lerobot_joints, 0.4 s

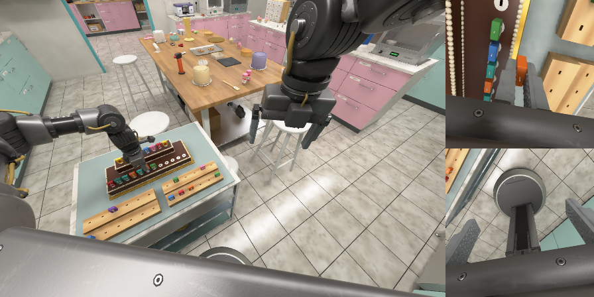R joints 156 9 -127 122 -34 44 -156, 377 -86 499, 0 0 -100, 0 -100 0, 110. L joints 83 59 -103 100 -72 -7 79, 464 433 146, 0 0 -100, -79 -62 0, 11. Torso joints 858. Camera 126 11 749, 64 9 -77, 13 -99 0
{"right_j1.pos": 155.9, "right_j2.pos": 8.5, "right_j3.pos": -126.7, "right_j4.pos": 122.3, "right_j5.pos": -34.4, "right_j6.pos": 43.6, "right_j7.pos": -155.6, "right_grip.pos": 100, "left_j1.pos": 82.6, "left_j2.pos": 58.7, "left_j3.pos": -102.9, "left_j4.pos": 100.1, "left_j5.pos": -71.6, "left_j6.pos": -7.0, "left_j7.pos": 78.7, "left_grip.pos": 10, "t1.pos": 857.7}

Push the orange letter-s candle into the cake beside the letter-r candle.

{"right_j1.pos": 155.7, "right_j2.pos": 8.4, "right_j3.pos": -126.6, "right_j4.pos": 122.6, "right_j5.pos": -34.3, "right_j6.pos": 43.2, "right_j7.pos": -155.3, "right_grip.pos": 100, "left_j1.pos": 83.1, "left_j2.pos": 48.4, "left_j3.pos": -103.4, "left_j4.pos": 84.7, "left_j5.pos": -70.9, "left_j6.pos": -3.0, "left_j7.pos": 74.4, "left_grip.pos": 0, "t1.pos": 860.3}
